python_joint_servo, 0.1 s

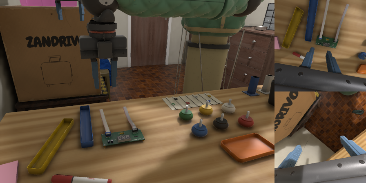R joints 12 110 -27 116 102 -68 17, 537 -663 1149, 0 0 -100, 1 100 0, 110. L joints 75 -16 -68 34 60 -91 80, 947 -282 1022, 0 0 -100, -55 83 0, 34. Torso joints 815. Camera 1380 -53 1216, -87 -28 -41, -31 95 2
right.servo_j([0.210, 1.927, -0.478, 2.029, 1.778, -1.192, 0.305])
right.gripper.move(0.110)
left.servo_j([1.306, -0.271, -1.188, 0.595, 1.055, -1.589, 1.392])
left.gripper.move(0.034)
torso.move(0.815)

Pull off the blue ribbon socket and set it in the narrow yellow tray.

right.servo_j([0.209, 1.926, -0.477, 2.028, 1.777, -1.193, 0.304])
left.servo_j([1.304, -0.269, -1.188, 0.600, 1.055, -1.590, 1.395])
